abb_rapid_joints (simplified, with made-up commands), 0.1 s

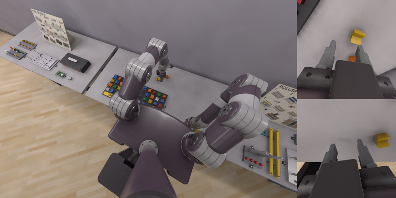R joints 9 47 41 124 -2 -33 -21, 222 -209 71, 1 2 -100, 24 -97 -1, 48. L joints -2 62 20 71 0 27 131, 516 173 73, 0 0 -100, 77 64 0, 48. Torso joints 891. Base. Camera -7 26 890, 32 17 -93, 47 -88 0
T_ROB_R: MoveAbsJ [8.5,47.1,41.2,124.3,-1.8,-33.3,-20.7], v10, fine, tool0;
T_ROB_R: g_MoveTo 48.5;
T_ROB_L: MoveAbsJ [-1.9,62.4,20.1,70.9,0.1,26.7,131.4], v10, fine, tool0;
T_ROB_L: g_MoveTo 48.5;
Set_torso [890.8];
Set_base [0.0,0.0,0.0];

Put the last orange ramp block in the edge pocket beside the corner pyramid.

T_ROB_R: MoveAbsJ [26.3,47.0,39.8,122.8,-0.2,-30.2,-41.4], v800, fine, tool0;
T_ROB_L: MoveAbsJ [-4.0,71.1,13.7,59.1,0.7,35.9,133.8], v500, fine, tool0;
Set_base [-0.1,-0.1,0.0];
